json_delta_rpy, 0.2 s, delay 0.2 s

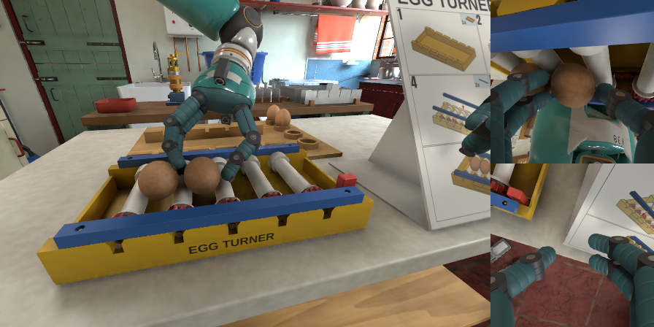R 428 -99 123, 32 23 -92, 83 -54 16, 32, tips 0 -25 145, 12 24 147, -12 24 146. L 383 170 61, -71 -8 -69, 23 -96 -13, 45, tips 0 32 146, 12 -30 147, -12 -28 146. Base. Head 22 25. Camera 187 35 170, 84 34 -42, 38 -93 0

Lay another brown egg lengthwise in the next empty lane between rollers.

{"left": {"position": {"x": -0.1, "y": 0.1, "z": 5.9}}}
